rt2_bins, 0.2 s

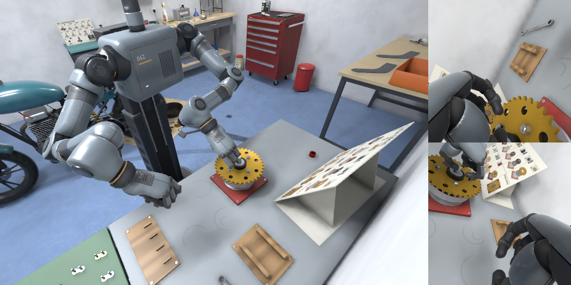R 521 -352 190, 0 0 -100, 77 64 0, 7, tips 17 30 108, 25 63 109, 6 44 74, -13 40 67. L 559 -91 148, 23 31 -92, -92 37 -10, 8, tips 17 -29 108, 25 -64 109, 6 -44 75, -13 -40 67. Base. Camera 851 -485 668, -51 56 -66, 77 63 -6

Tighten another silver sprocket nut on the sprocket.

0 128 128 128 128 128 128 237 128 128 128 128 128 128 128 128 128 128 128 128 129 125 113 129 127 127 233 128 128 128 128 128 128 128 128 128 128 128 128 128 128 128
